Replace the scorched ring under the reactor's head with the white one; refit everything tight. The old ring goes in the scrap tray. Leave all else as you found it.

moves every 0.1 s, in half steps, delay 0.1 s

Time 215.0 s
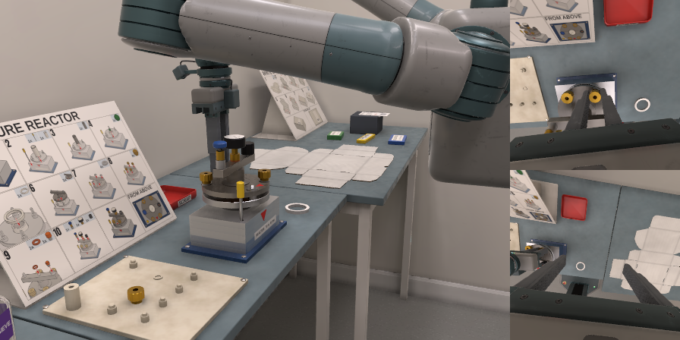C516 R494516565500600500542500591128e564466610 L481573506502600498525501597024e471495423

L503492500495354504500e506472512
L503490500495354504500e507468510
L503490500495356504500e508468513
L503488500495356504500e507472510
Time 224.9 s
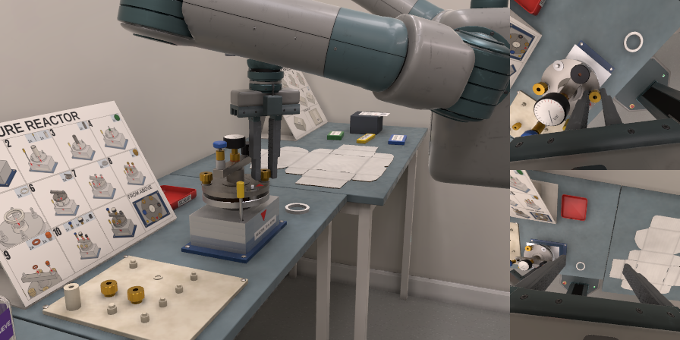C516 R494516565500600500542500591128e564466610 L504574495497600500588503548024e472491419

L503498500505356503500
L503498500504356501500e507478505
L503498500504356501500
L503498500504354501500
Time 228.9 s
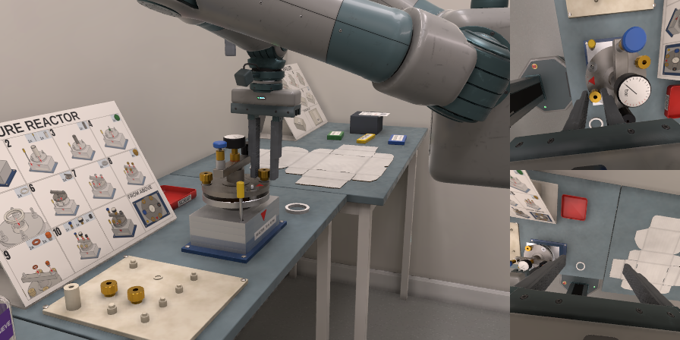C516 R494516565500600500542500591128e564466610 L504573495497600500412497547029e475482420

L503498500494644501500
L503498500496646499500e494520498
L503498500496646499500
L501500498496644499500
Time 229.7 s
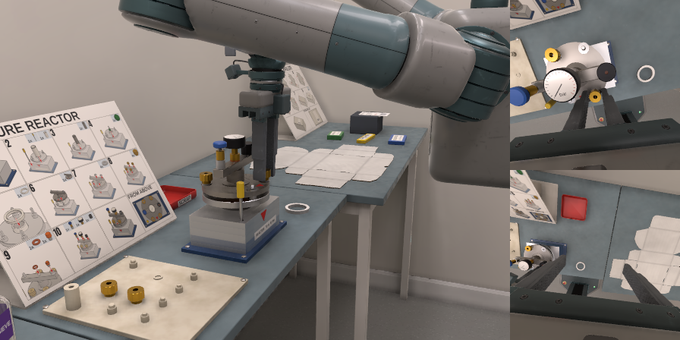C516 R494516565500600500542500591128e564466610 L504573495496600500550502587029e473489419

L502498501494644501500
L503498500494640501500e490538500
L503498500497568500500e490544500
L501500498500476500471
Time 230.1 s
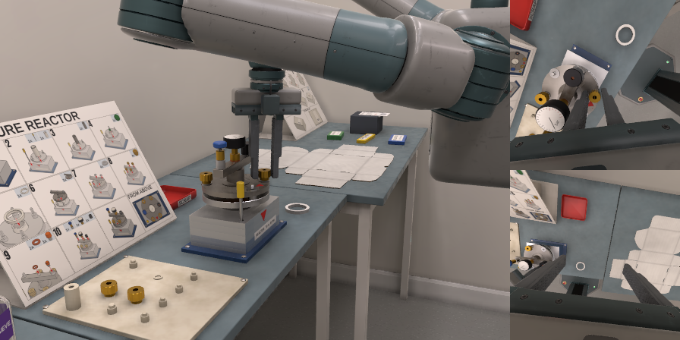C516 R494516565500600500542500591128e564466610 L504573495496600500598504520029e472492419

L501500498503400500500
L503498500504368501500e502490501
L503498500504358501500
L503498500504356501500e505480503
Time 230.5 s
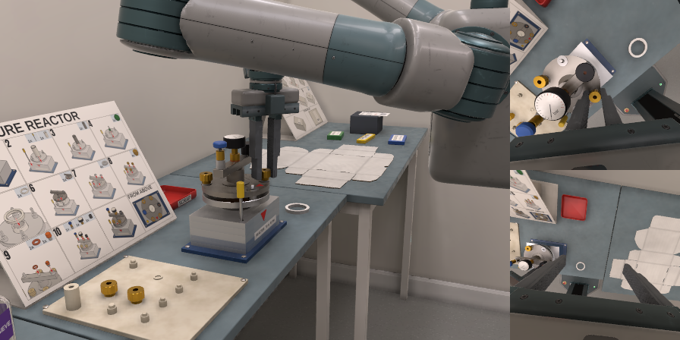C516 R494516565500600500542500591128e564466610 L504573495497600500581503559024e471495419

L503498500504354501500
L503498500506354502500
L503498500506356502500e504484501
L503498500506356502500
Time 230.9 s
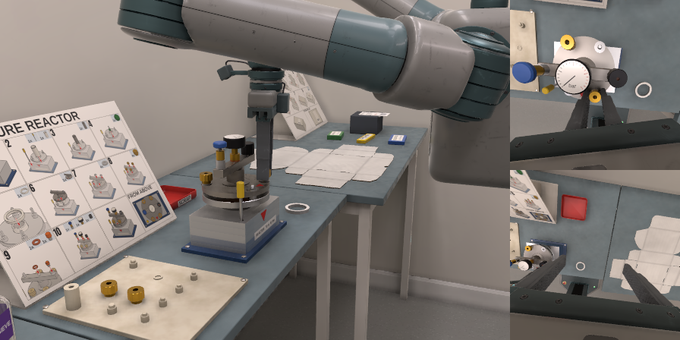C516 R494516565500600500542500591128e564466610 L504573495497600499508501600024e472492420

L503498500507356500500e506482499
L503498500507354500500
L503498500506354502500e504482498
L503498500506356502500
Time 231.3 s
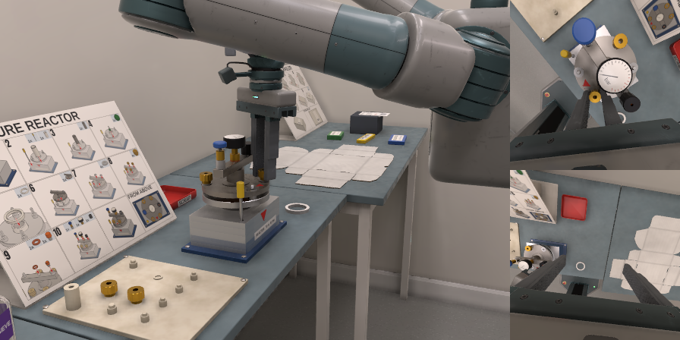C516 R494516565500600500542500591128e564466610 L504573495497600499430499572024e473489420

L503498500508356503500e507480500
L502498501507356505500
L502498501507356505500
L503498500505356503500e507480505
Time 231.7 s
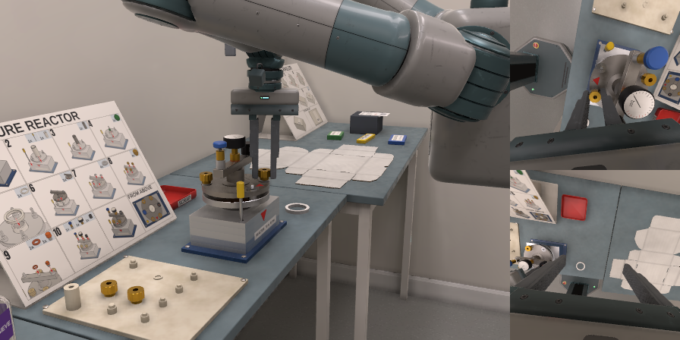C516 R494516565500600500542500591128e564466610 L504573495498600499400498494024e474486420

L503498500505354503500
L503498500505354503500e508474506
L503498500505354503500
L503498500505356503500e509476509
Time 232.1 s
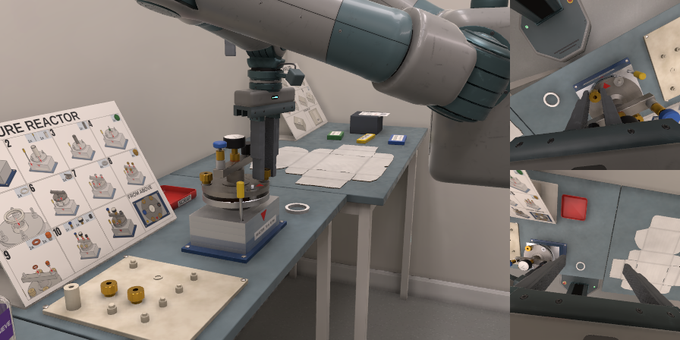C516 R494516565500600500542500591128e564466610 L504573495497600500439498421024e475482420

L503498500504356501500
L503498500504356501500e510476507
L503498500504356501500
L503498500504384501500
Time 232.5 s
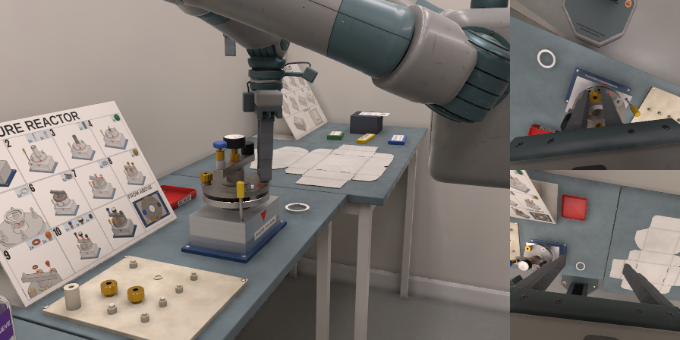C516 R494516565500600500542500591128e564466610 L504573495497600499509499400024e476478421

L503498500504430501500
hold
hold
hold
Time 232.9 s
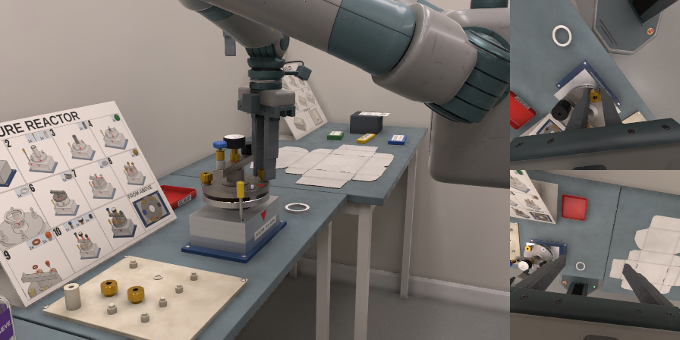C516 R494516565500600500542500591128e564466610 L504573495497600499557501418024e477476422

hold
L503498500502548501510e496510495
L503498500499596502505
L503498500497632500500e490524493
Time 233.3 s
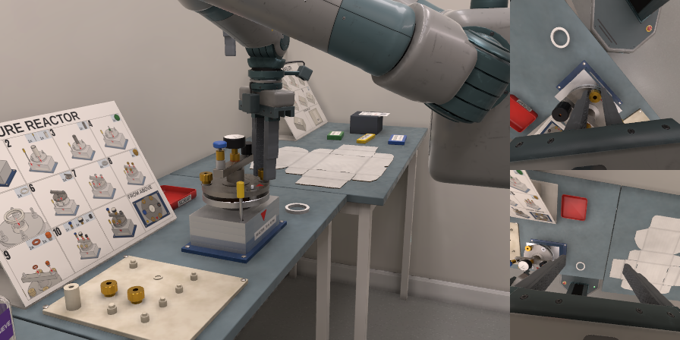C516 R494516565500600500542500591128e564466610 L504573495497600499546501411032e477476422

L500498500496642499500
L500498500496644499500e491526496
L500498500496644499500
L503498500496644499500
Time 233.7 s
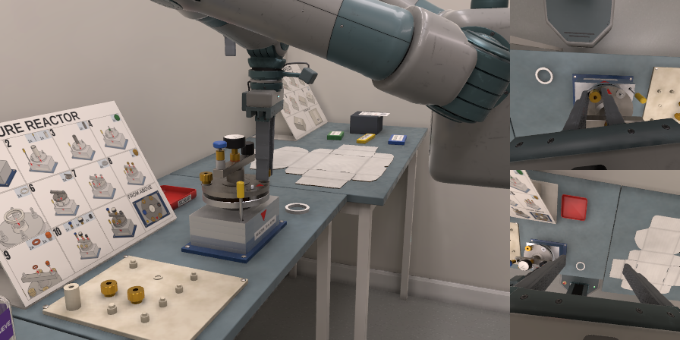C516 R494516565500600500542500591128e564466610 L504573495497600499466498406029e476480421

L503500500496644499500e492524497
L503500500496646499500
L502498501496646499500
L503498500496644499500e492524497
